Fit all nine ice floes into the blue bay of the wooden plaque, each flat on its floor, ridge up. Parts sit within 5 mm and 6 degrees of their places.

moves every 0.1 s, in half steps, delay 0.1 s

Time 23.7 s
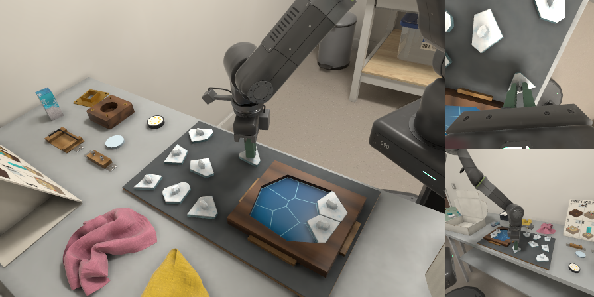C542 R503639400500600500523500597011e559507396

R504474499
R505456497500504502500
R504444491500508502500
R509452473500522500500
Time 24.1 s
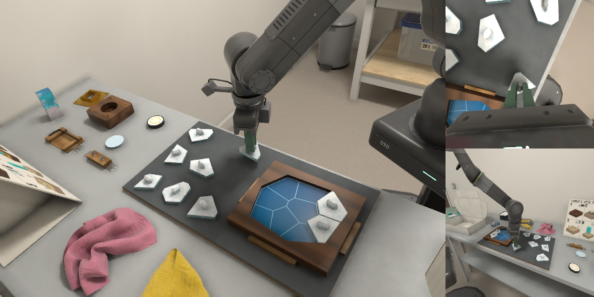C542 R503632400500600500525500597011e563504396

R517470452500540498500
R524486427500562500500
R532494410500578500500
R535498401500586500500
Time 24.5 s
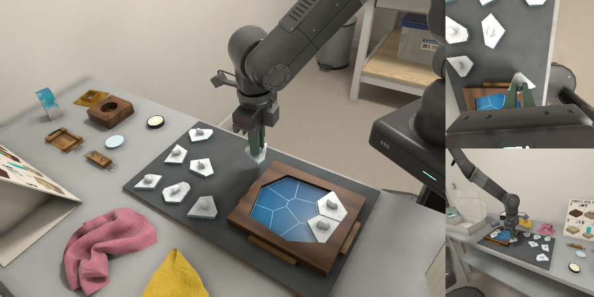C542 R506627390500600501551500586011e570501393

R536500399498590500500
R536500397498592502500
R534500399498592502500
R533500401500588500500
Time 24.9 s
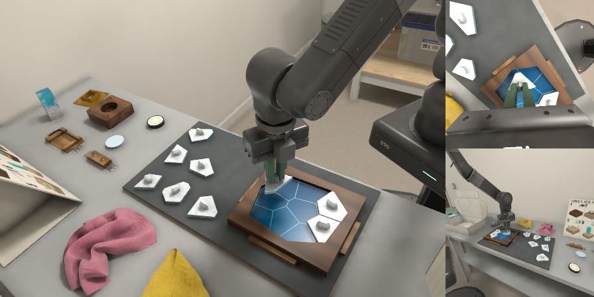C542 R513627368500600501594500535011e575500383

R532504406498584500500
R527512422498570500500
R521520443498552500500
R512522468500532500500
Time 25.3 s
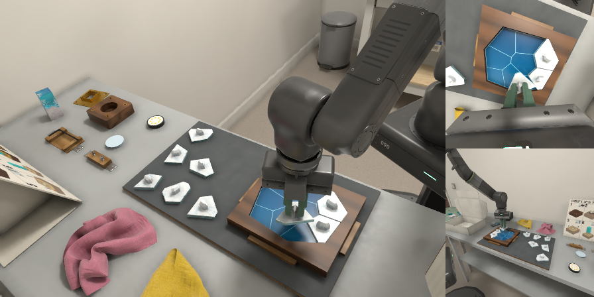C542 R520628347500600500597500476011e578502374

R507518487500514500500
R503510496
R502504500498502502500
hold
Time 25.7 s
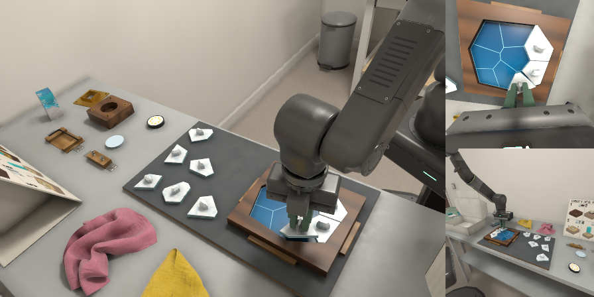C542 R522632343500600500592500461011e577504370

R500500502500500500500
hold
hold
R502498502500506500500
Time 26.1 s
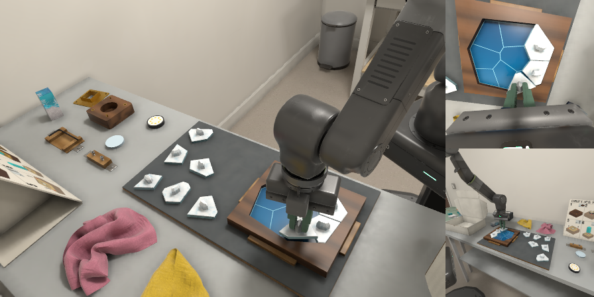C542 R522633343500600500592500461011e576504370

R502498502500512500500
R502500502500512500500
R502502502500508500500
R502506500
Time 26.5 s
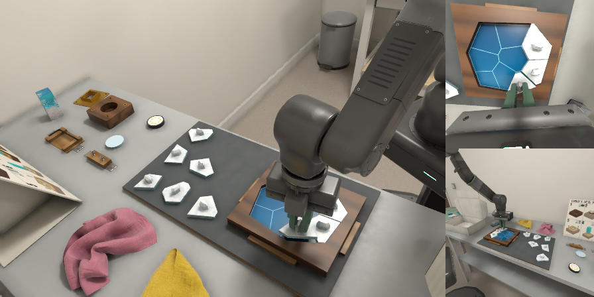C542 R522633343500600500589500455011e576504370

R502508500
R502510500
R502510500
R502508498
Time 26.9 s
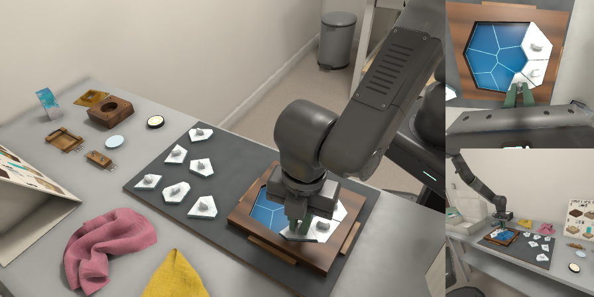C542 R522635343500600500589500454011e575505369

R502504498500500500514
hold
hold
hold
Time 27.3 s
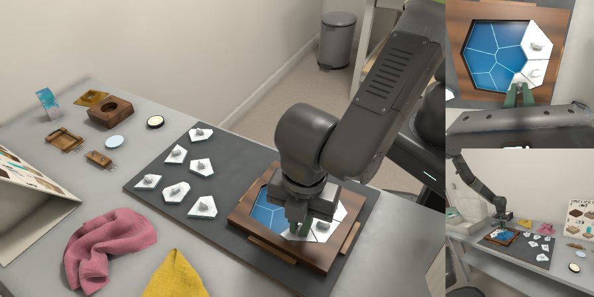C542 R522636342500600500589500454011e575506368

hold
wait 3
R500494500
R500486500
R500476502500498500500
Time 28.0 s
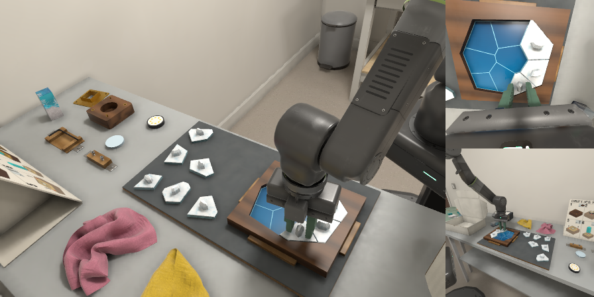C542 R522636342500600500589500454025e575506368

R495470505500496502507
R477474514500488502500
R457480524500480500500
R432490538500468498500
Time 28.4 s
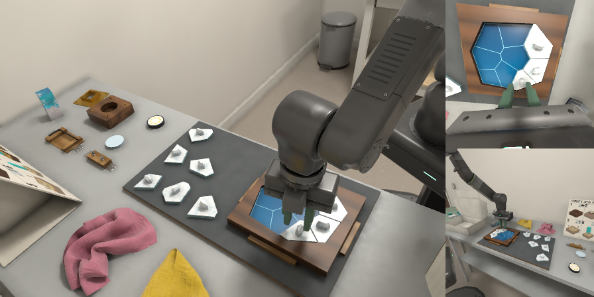C542 R520630343500600500591500458025e576504371

R413496548500458500500
R402500554500452500500
R397498558500450500500
R395500557500450502500
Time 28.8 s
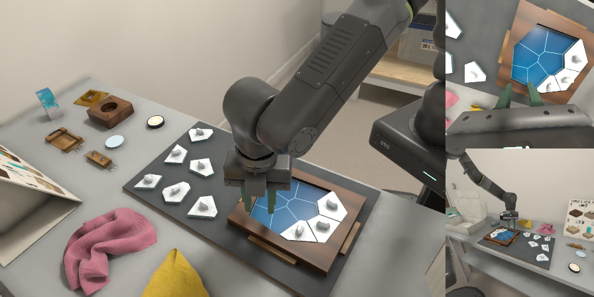C542 R501629353500600500599500486032e566508375

R397500558500448502500
R398498556500448500500
R398498556500448500500
R397500558500450502500
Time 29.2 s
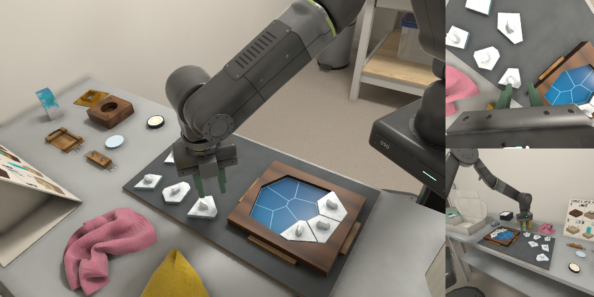C542 R481629364500600500598500520032e552517380

R397498558502450502500
R400500554502450502500
R409504550500454500500
R427508541500464500500
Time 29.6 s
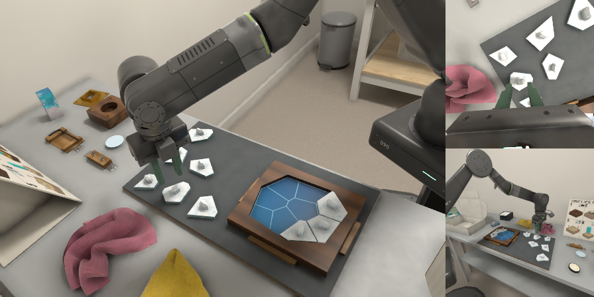C542 R458629376500600500583500555032e538530385

R448510529500474502500
R473510515500484502500
R491508506
R498504500
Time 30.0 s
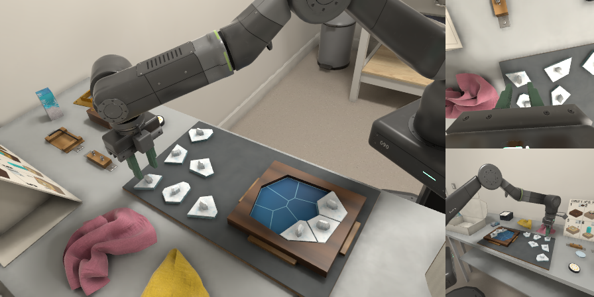C542 R443632384501600500567500575032e530541388

R500502500
hold
hold
hold
